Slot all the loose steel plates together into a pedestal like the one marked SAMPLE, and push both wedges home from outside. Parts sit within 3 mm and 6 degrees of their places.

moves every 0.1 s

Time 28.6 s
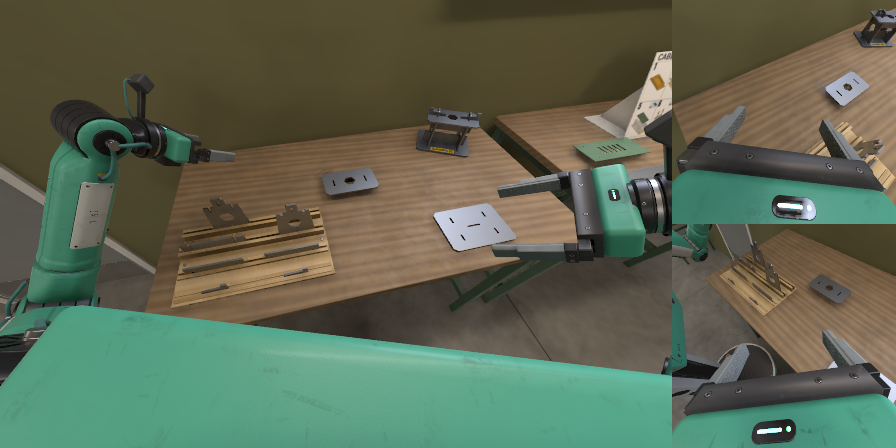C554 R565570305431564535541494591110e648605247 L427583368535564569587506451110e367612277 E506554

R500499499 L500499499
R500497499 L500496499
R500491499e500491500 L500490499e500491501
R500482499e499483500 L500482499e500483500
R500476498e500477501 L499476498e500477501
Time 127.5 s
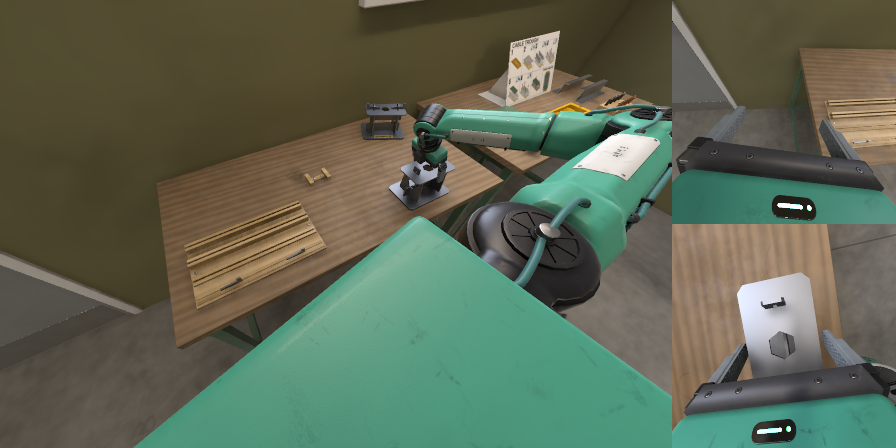C554 R583633408533592520550501413110e628555333 L351583270473564572595506530110e376612164 E459554

hold
hold
hold
R500493498
R500485498
R497474498500498500500
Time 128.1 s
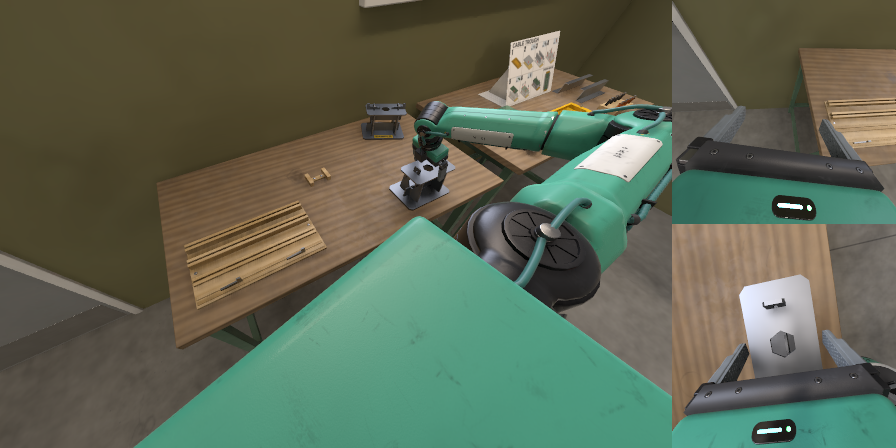C554 R583630407533592520550501413110e629555332 L351583270473564572595506530110e376612164 E459554

R491466498500495499500e501504498 Le501500501
R475469496500488499500
R460477495500481500500
R453490495499477500500
R450499495499476500460
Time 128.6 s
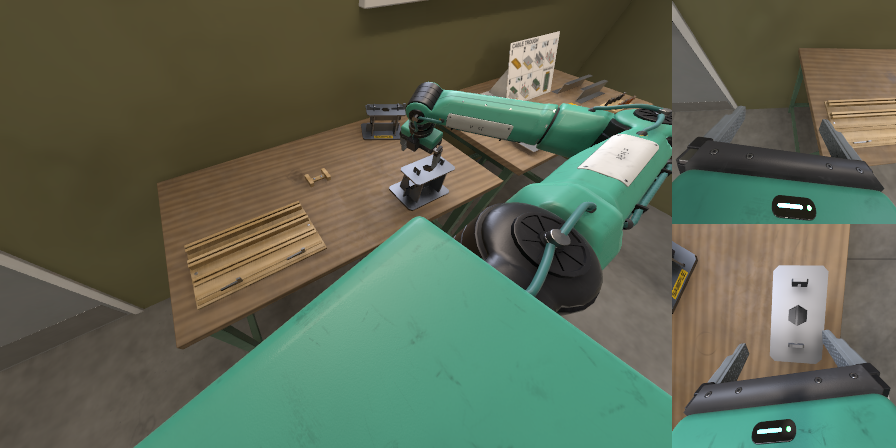C554 R567618406527592527571500429110e627556335 L351584270473564572595506530110e376612164 E459554

R450504494500475500460
R450505494500475500460
R450505493500475500460
R450505491500476500460
R451504490500476501500
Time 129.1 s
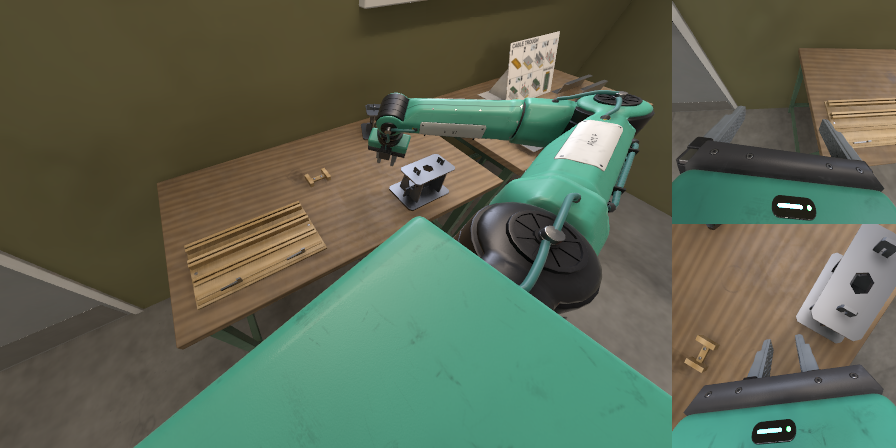C554 R540621403513592536595499469026e618554346 L351584270473564572595506530110e376612164 E459554

R452504488500475501500
R453505486500475500500e479498520
R453505485500476500500e477497521
R454505483500476500500e477498520
R455505481499475500500e477499518
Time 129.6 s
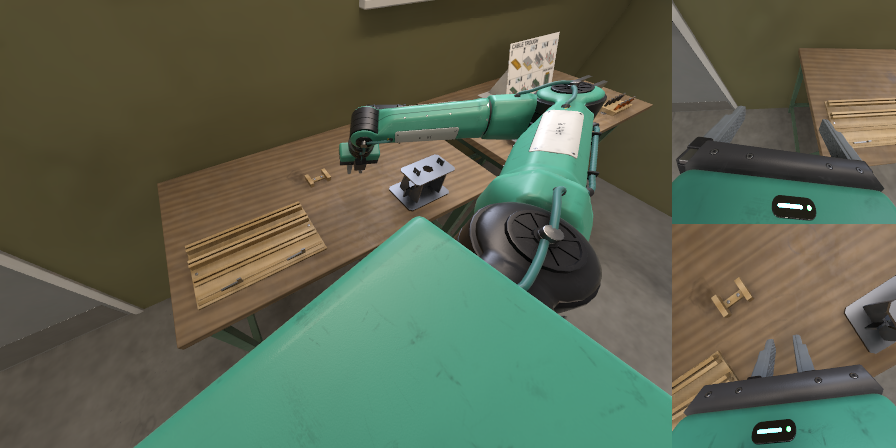C554 R514625395495593537599499515026e606554356 L352584270473564572595506530110e377613163 E459554

R456505479499475500500e476499518
R457505477500475501500e475499517
R458505474500476501500e475500516
R459505473500476500500e473501516
R460505471500475500500e471501516
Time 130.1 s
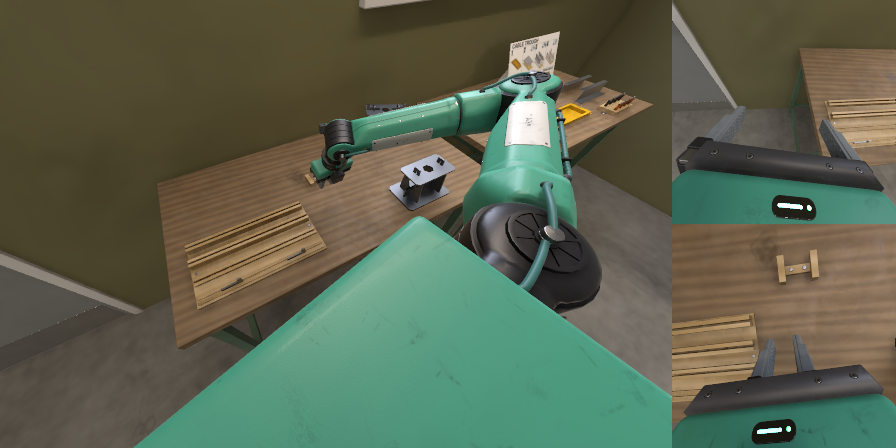C554 R490628382480593530581499558026e592554364 L352584270473564572595506530110e377613164 E459554

R461505469500475500500e470500514
R462505467499476500500e468501514
R464505465499476500500e467501513
R465505463500476500500e466501512
R465505461500476500500e463502511
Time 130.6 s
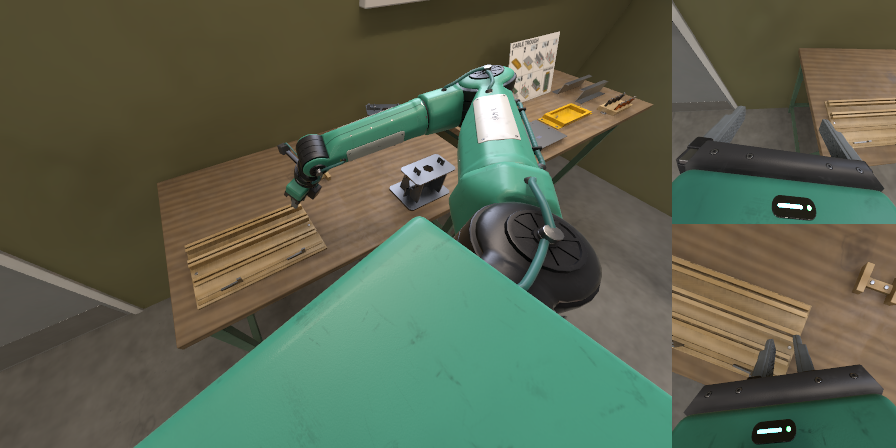C554 R469631364469594517546499589026e575554371 L352584270473564572595506530110e377612164 E459554

R466506459500475500500e462502510
R468505457500476500500e459502508
R469505455500476500500e459503507
R469505455499476500500e457504505
R470505454499475500500e455502503
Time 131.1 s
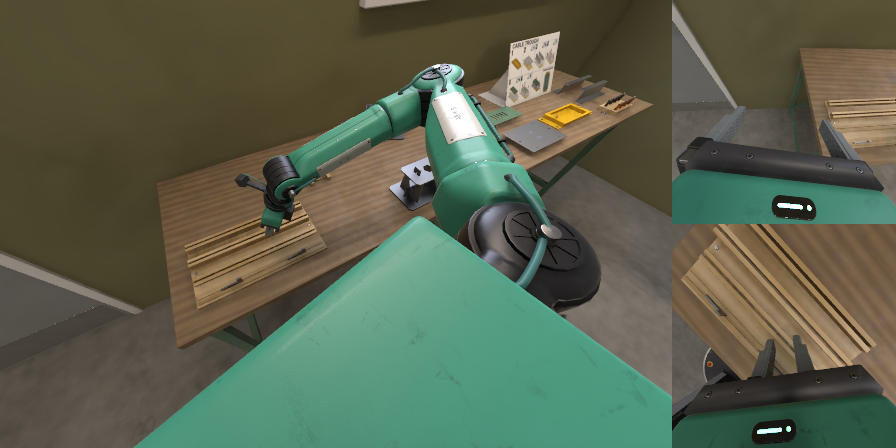C554 R452634340466594501502499600026e553555376 L352584270473564572595506530110e377612164 E459554

R470505454500476500500
R471506454500476500500
R471507455500476500500
R475511461500479500500e455507493
R481516469500483500500e462508492
